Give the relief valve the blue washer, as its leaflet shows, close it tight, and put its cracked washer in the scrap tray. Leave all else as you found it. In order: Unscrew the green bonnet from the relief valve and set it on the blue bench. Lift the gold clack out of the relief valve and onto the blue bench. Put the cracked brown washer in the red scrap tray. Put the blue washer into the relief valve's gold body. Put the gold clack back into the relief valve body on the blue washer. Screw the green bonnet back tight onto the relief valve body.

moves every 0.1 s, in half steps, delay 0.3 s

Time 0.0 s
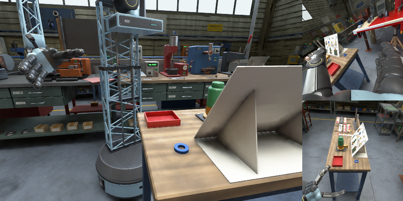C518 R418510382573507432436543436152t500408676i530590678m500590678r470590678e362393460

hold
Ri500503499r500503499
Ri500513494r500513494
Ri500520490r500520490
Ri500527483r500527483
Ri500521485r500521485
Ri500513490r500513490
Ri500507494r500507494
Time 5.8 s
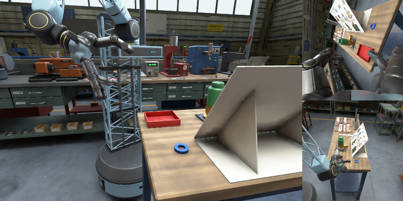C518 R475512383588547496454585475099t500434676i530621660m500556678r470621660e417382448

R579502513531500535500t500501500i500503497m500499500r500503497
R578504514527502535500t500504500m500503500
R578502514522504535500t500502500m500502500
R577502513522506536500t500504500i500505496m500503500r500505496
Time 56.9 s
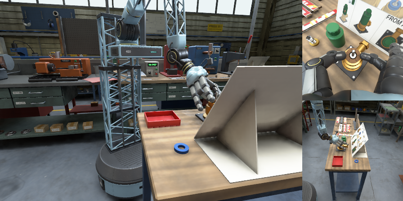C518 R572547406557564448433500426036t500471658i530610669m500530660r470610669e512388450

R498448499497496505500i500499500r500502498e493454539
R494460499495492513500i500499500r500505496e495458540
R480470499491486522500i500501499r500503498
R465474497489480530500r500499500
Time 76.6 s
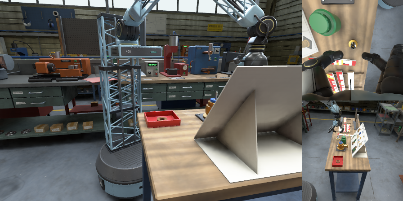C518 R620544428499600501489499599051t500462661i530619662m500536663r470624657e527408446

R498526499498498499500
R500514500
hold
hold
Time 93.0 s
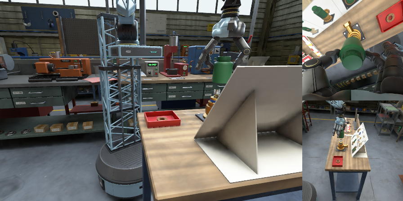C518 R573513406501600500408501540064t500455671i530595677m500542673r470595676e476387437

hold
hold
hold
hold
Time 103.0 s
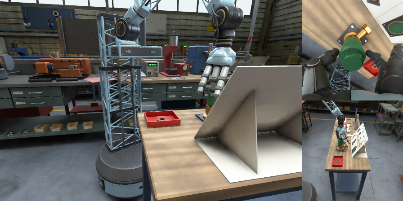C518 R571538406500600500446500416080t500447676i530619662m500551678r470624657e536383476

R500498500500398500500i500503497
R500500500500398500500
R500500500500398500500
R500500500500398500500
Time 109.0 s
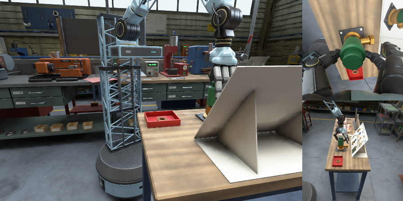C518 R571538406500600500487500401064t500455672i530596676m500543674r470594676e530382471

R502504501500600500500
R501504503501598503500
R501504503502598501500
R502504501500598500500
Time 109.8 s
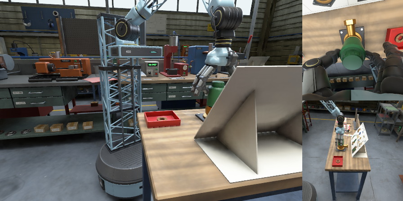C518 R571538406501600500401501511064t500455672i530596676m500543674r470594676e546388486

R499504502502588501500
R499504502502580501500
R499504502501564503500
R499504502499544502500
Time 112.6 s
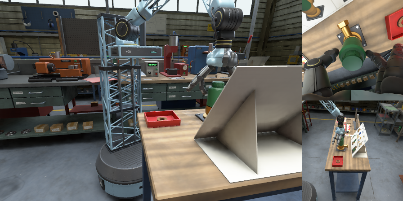C518 R571539406500600500403500524079t500447676i530619662m500550678r470618662e549390487

R498500499500402500500i500503497r500502498
R498500499500402500500r500503497
R500498500500402500500
R497498501500400500500
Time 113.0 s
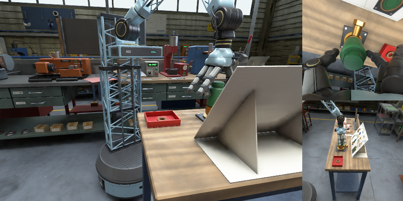C518 R571539406500600500413500452080t500447676i530624658m500550678r470622659e541385480

R498500499500398500500
R500500500500396500500
R500498500500396500500
R500498500500398500500
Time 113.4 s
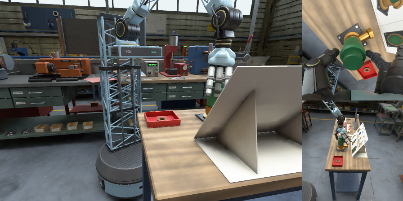C518 R571539406500600500471500404080t500447676i530625657m500550678r470622659e533382473

R500500500500398500500r500504496
R500502500500398500500
R498500499500398500500
R498500499500398500500
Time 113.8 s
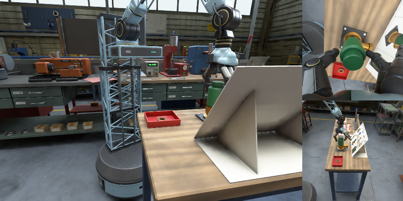C518 R572539406500600500548500412080t500447676i530625657m500550678r470622659e524381465

R500500500500398500500
R500500500502398501500
R500500500500398500500
R498500499500406500500
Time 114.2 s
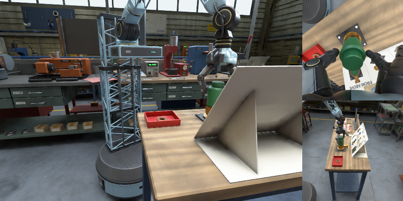C518 R572539406500600500596500472080t500447676i530625657m500550678r470622659e515381458

R497500501500418500500
R500500500500440500500
R500500500500462500500
R502500501500482500500
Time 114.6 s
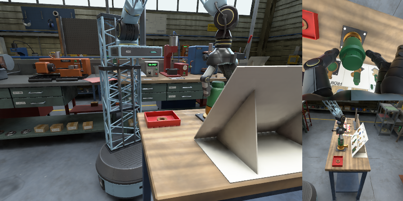C518 R572539407500600500593500537080t500447676i530625657m500550678r470622659e507383450

R500500500
R500500500500500500500
hold
Rt500502500m500498500r500502498
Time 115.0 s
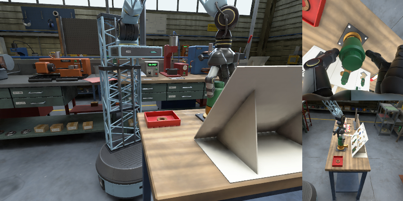C518 R572539407500600500576500565080t500447676i530625657m500550678r470622659e503385447

R500498500500502500500t500505498m500495497
R499498497500506500500t500509493m500491492
R499500497500508500500t500511488
R501500498500510500500t500503498m500499500
R500498500500524500500t500507503i500497503m500487501r500502498
R502496501500542500500t500514503i500493506m500474497r500498501
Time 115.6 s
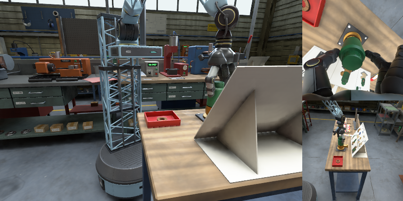C518 R572539406500600500577500564069t500452674i530625657m500545675r470621660e503385448

R502500501500568500500t500521498i500493506m500466491r500495504
R500502500500590500500t500521497i500492506r500494505
R499502502501600498500t500522495i500492506m500468490r500495504
R499502502501604498500i500492506r500496503
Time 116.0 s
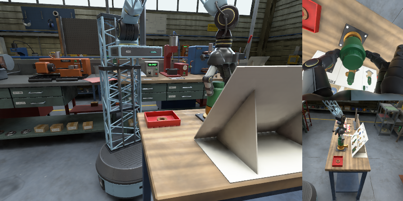C518 R572539406500600500588500548065t500454672i530622659m500543675r470619662e505384449

R500502500501604498500i500492505
R502502501501604498500i500492505r500498501
R502502501498606499500i500492505r500498501
R502502501498606499500i500492505
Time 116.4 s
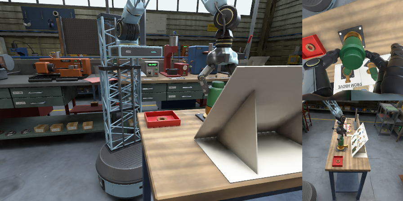C518 R571539406500600500597500477064t500455673i530612667m500542674r470611668e514382456

R502502501498604499500r500496502
R502504501499604497500
R502504501499604497500i500499500r500495503
R502502501500604500500r500495503
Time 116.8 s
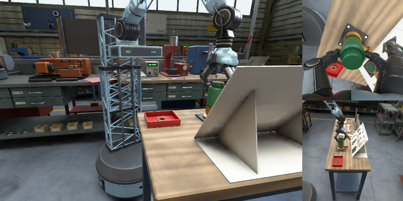C518 R571539406499600500551501414064t500455673i530602673m500542674r470608670e522381464

R503504499499604502500
R503504499499604502500i500497501r500498501
R503504499498602499500
R503504499498602499500i500496501m500468489
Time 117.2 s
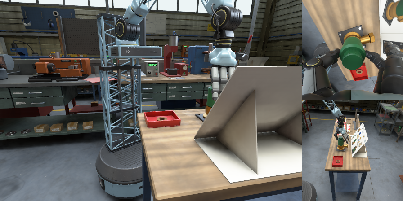C518 R571539406500600501474501403064t500455673i530599675m500542674r470602673e531382471

R503504499499600502500
R503504499501598503500r500499500
R501504498500592500500
R501504498500580500500t500520495m500467490r500498501
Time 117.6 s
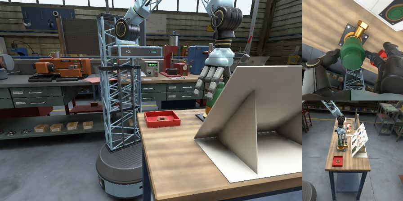C518 R571539406501600500413501450064t500455673i530596676m500542674r470600675e539385478

R501502498499562502500r500497501
R501502498499546502500
R501504498500538500500
R499504497502536501500r500498501
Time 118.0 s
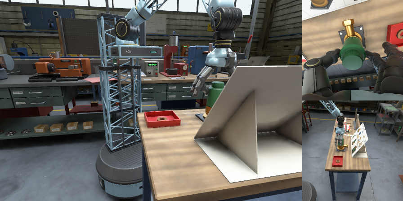C518 R571539406501600500401501517064t500456673i530594676m500543674r470599675e547388485

R499502497502536501500
R498504499500538500500
R498504499500536500500
R498504499501530503500
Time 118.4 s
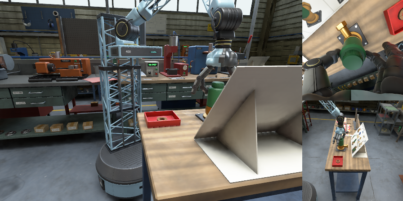C518 R571539406501600500412500547064t500456672i530594676m500543674r470596676e550391488

R500504500502524501500
R502502501500520500500
R500502500500516500500
hold
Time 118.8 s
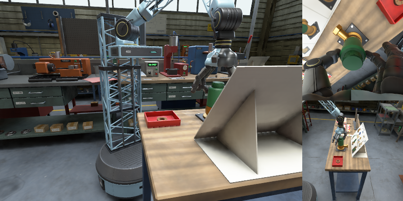C518 R571539406500600500426500567064t500456672i530594676m500543674r470594677e553392490

hold
R500500500500500500500
hold
hold
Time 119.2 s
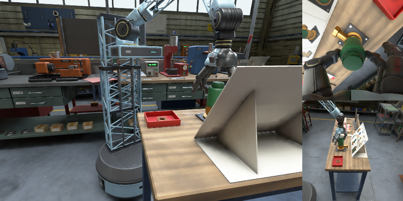C518 R571539406500600500431500572064t500456672i530594676m500543674r470594677e553393491

hold
R500500500500500500500
hold
hold
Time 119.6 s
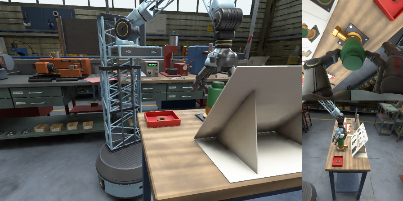C518 R571539406500600500430500571064t500456672i530594676m500543674r470594677e553393491

hold
R500502500500510500500t500517496m500472492
R502502501500516500500t500507499m500488498
R502502501500510500500t500500501m500500501
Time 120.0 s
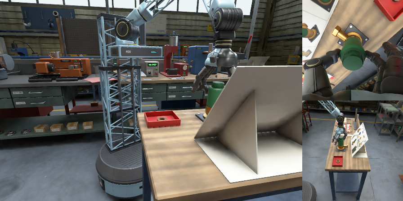C518 R571539406500600500429500571064t500456672i530594676m500543674r470594677e553393491

R500502500501502498500t500499501
R500502500501498498500t500499502m500499502
R499500502500498500500t500499503m500499503
R499488502500498500500t500498503i500502499m500501503r500502499
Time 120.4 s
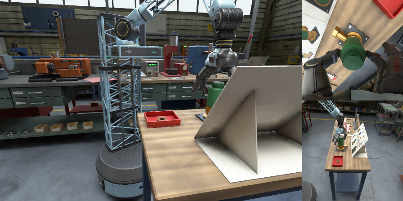C518 R572539406500600500433500574068t500454673i530594676m500546675r470594677e554393492

R500472500t500494502i500509496m500505502r500509496
R498450499t500491501i500516492m500509501r500517491
R498434499t500491500i500517490r500522486
R499428502496498500500i500516489r500518487
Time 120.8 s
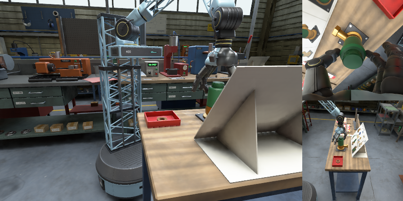C518 R572537406501600500432500573072t500452676i530595675m500547678r470595676e553392491

R498432504487494500500i500513490r500513490
R497436505479492498500i500509493r500507494
R496438507471488496500i500506496r500504497
R493444510467486498500i500504497r500502498
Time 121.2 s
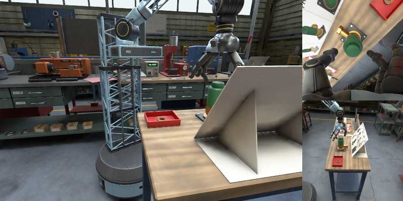C518 R571524406501600497431503572089t500443676i530616664m500555679r470619662e549385496

R493450512465488497500
R493454514464488499500
R488458519464488499500i500504497
R483464523466488500500i500503497
